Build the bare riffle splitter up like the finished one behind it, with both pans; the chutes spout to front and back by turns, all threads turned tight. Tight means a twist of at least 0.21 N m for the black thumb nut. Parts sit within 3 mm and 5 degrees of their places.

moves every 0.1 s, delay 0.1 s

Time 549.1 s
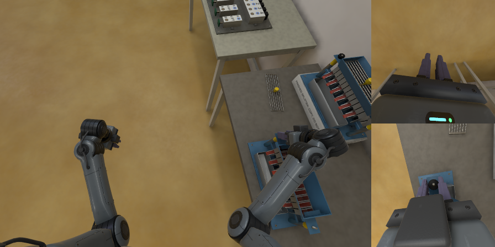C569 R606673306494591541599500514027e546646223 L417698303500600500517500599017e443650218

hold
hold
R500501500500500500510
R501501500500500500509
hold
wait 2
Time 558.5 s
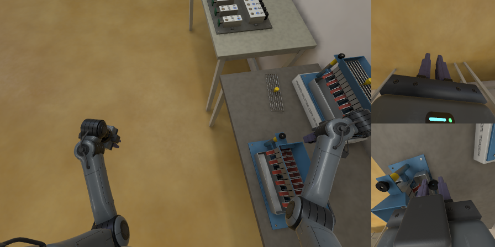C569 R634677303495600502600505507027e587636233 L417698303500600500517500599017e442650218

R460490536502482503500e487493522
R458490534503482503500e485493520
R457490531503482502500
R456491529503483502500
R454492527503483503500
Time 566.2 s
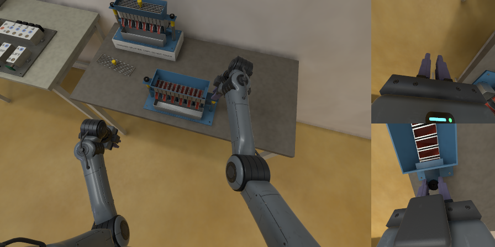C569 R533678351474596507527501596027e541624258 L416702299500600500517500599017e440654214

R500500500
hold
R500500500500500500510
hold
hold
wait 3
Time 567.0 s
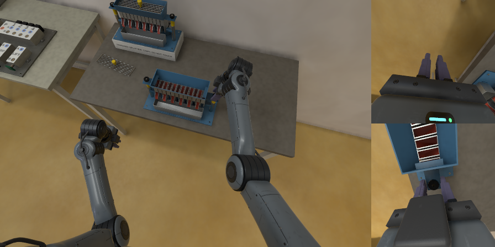C569 R533679351474596507527501596037e541624258 L416702299500600500517500599017e440654214

R500500500500500499500 L499499502500499500520
R501501500498500493500 L495497510500492500500
R502502500496500486500 L489494521500483500500
R502501500496500483500 L483490533500474500500
R503501500496497484500 L480488540500468500500
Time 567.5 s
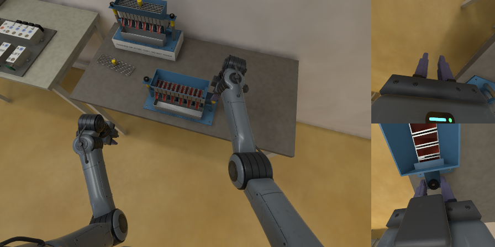C569 R534679351488599503527500596037e542622260 L412700306500600500499500600034e438654219

R502500500498479490500 L480487542500465500500
R501499500500459497500 L481487542500465501500
R501501499500451500500 L483487541500465501500
R500501499500450500500 L485488540500465500500
R500499501500450500500 L487487540501465500500
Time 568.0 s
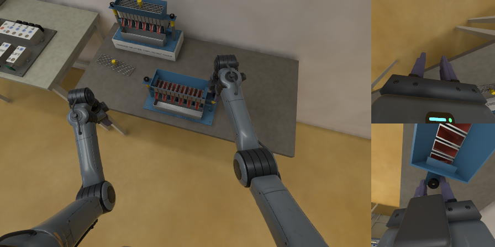C569 R535680351500600500467501594037e545621261 L402694328500600499437501578037e427650240

R500499501500450501500 L489487539501465501500
R500500500500450501500e504498502 L493487537500465500500
R500501499500454500500 L496487535500465500500
R500500500500472500500 L499487534501465501500
R501499501500491501500 L502487533501465501500
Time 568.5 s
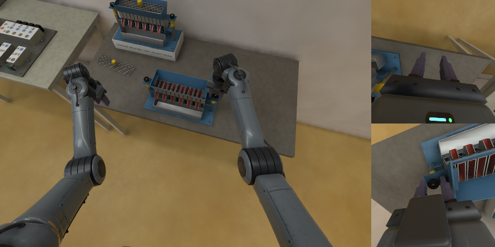C569 R535679351501600500405501531037e548619263 L398686351500600500401500514037e420638264

R500500500 L506487531500465500500
R499500500500500500500 L510487529500465500500
L516487526500466500500
R500500500 L522487524501466500500
L530487520501465500500
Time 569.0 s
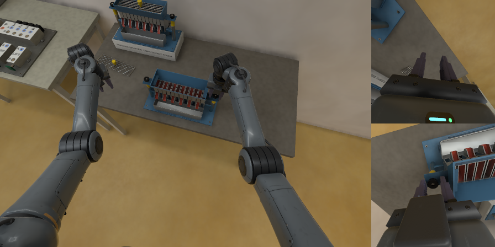C569 R535679351500600500404500529037e548619263 L405679367500600500414500449037e423624280

L537488516500465500500
L544488514500465500500
L549487512500466500500
L551488508500468500500
L552490506500469500500
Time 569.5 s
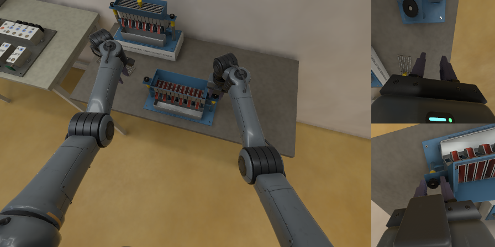C569 R535679351500600500404500529037e548619263 L427672373500600500458500409037e434615287

L551496505500471500500
L547502504500474500500
L532510502500482500500
L517514501500491500500
L506510500500497500500
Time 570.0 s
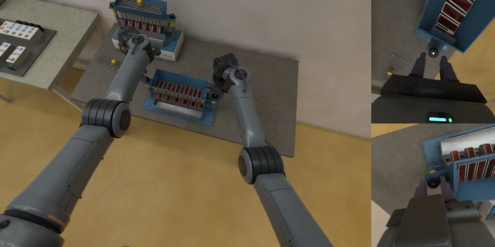C569 R535679351500600500404500529037e548619263 L449674375500600500502500400037e448604291

R500500500
hold
hold
L500508500
R500501500500500500484 L500515501500500500484
L500511500
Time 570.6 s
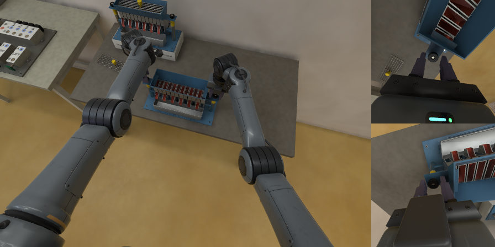C569 R535679351500600500404500529037e548619263 L451678375500600500503500400037e449603291

L500503500
hold
hold
hold
R500499500500504500500 L500500500500504500500
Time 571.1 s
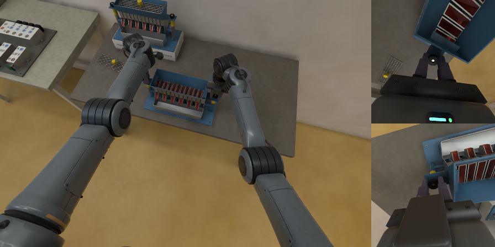C569 R535680351500600500404500529027e548619263 L450679375500600500503500400027e449603291

R500499500500525500500 L500500500500524500500
R500499500500547500500 L500500500500546500500
R500499500500556500500 L500500500500556500500
R500499500500557500500 L500500500500558500500
R500499500500558500500 L500500500500558500500
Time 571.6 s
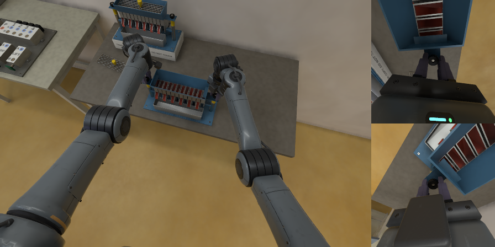C569 R535680351500600500455500589027e546621261 L450679375500600500430500429027e446611288

R500499500500559500500 L500500500500558500500
R500499500500558500500e490494503 L500500500500558500500
R500499500500558500500 L500500500500558500500
R500500500500558500500 L500500500500558500500
R500500500500558500500 L500500500500558501500
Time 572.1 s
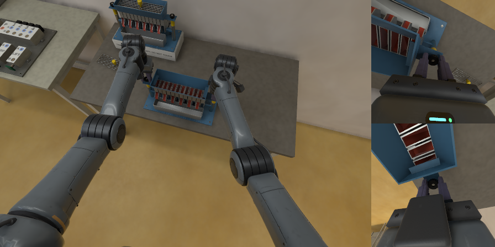C569 R535680351500600500560500580027e541617263 L450679375500600500405500531027e441616286

R500500500500558500500 L500500500500558500500
R500500500500558500500e489479510 L500500500500557500500
R500500500500558500500 L500500500500557500500
R500500500500559500500 L500500500500558500500
R500500500500558500500 L500500500500558500500
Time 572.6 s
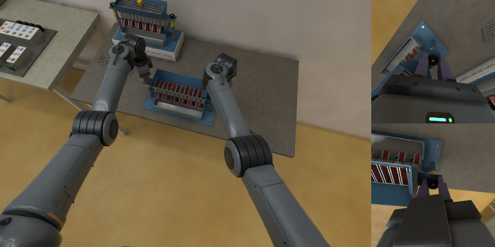C569 R535680351500600500598500481027e536607268 L450680375500600500486500599027e436612289

R500500500500558500500 L500500500500558500500
R500500500500558500500 L500500500500558500500
R500500500500557500500 L500500500500557500500
R500500500500558500500 L500500500500557500500
R500500500500554500510e500498501 L500500500500554500510e500492503
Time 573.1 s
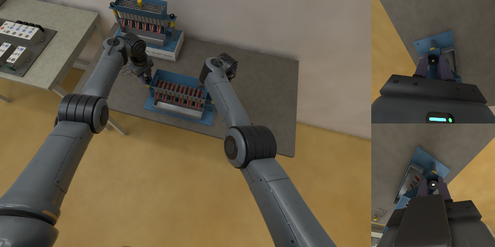C569 R535680351500600500526500404027e535599272 L450680375500600500582500557027e434600294

R500500500500533500508 L500500500500533500508
R500499500500512500500 L500500500500511500500
hold
R500500500500495500500 L500500500501496500500
R500500500500475500500 L500500500501475500500
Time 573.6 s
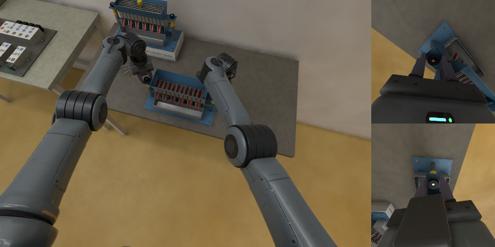C569 R535680351500600500499500400035e535599271 L450679375500600500595500533035e434600294

R501500500500453500500e501513495 L500501500500453500500
R501501500500444500500 L501500500500444500500
R500501499500442500500 L500500500500442500500
R499500499500442500500 L499500500500442500500
R500500500500442500500 L500500500500443500500
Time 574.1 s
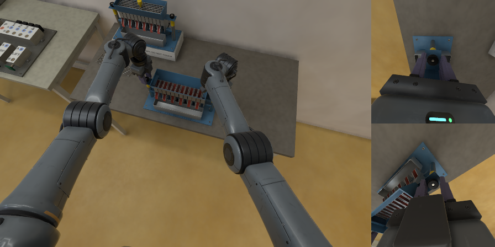C569 R534680351500600500585500447035e536607268 L450680375500600500522500598035e435609290

R501500500500442500500 L501500500500443500500
R500500500500443500500 L500500500500442500500
R500501500500443500500 L500500500500442500500
R500501500500442500500 L500501500500443500500
R500500500500443500500 L500501500500443500500
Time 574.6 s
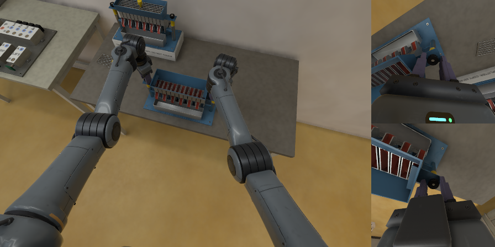C569 R535680351500600500585500553035e541617263 L450680375500600500422500563035e439615286

R500500500500443500500 L501500500500443500500
R500500500500442501500 L500499500500443501500
R500500500500443501500 L500499500500443501500e512491504
R500500501500443500500 L500500500500442500500
R500500501500442500500 L500500500500442500500
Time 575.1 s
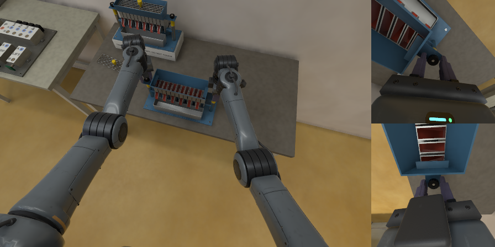C569 R535680351501600500491500600035e546621262 L450680375500600500409500458035e445613287

R500500500500443501500 L500500501500443500500
R500500500500443501500 L500500501500443501500
R500500500500443501500e506494505 L500500500499443501500
R500499500500447500486 L500499500500447500486
R500500500500467500500 L499499500500467500500
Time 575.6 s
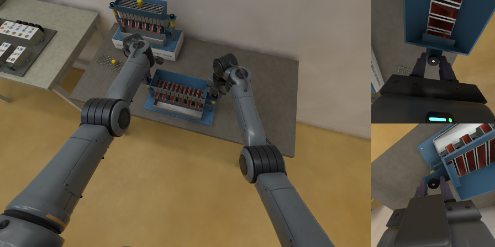C569 R535680351501600500408500539035e549618264 L450680375500600500494500400035e448601292

R500500500500489501500 L500500499500489500500
hold
L500500500
hold
R500500500500504500500 L500500500500504500500
